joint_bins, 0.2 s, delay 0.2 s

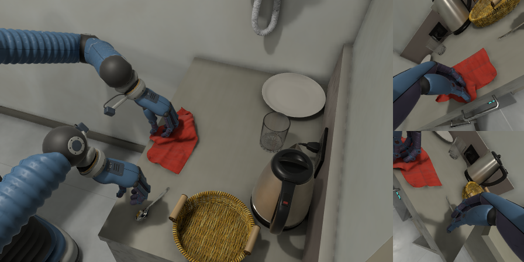R joints 100 11 -93 105 -122 73 -110, 639 230 827, -4 -3 -100, 87 49 -5, 20, tips 15 24 144, 23 59 142, 6 59 142, -11 60 137. L joints 16 57 1 131 39 -94 48, 578 469 787, 1 0 -100, -95 -32 -1, 20, tips 15 -24 145, 23 -59 142, 6 -59 142, -10 -60 138. Torso joints 233. Camera 1013 -75 1613, -31 56 -77, 88 48 -1

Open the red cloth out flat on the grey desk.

128 128 128 128 128 128 128 45 128 128 128 128 128 128 128 128 128 128 128 128 128 128 128 128 128 128 128 44 128 128 128 128 128 128 128 128 128 128 128 128 128
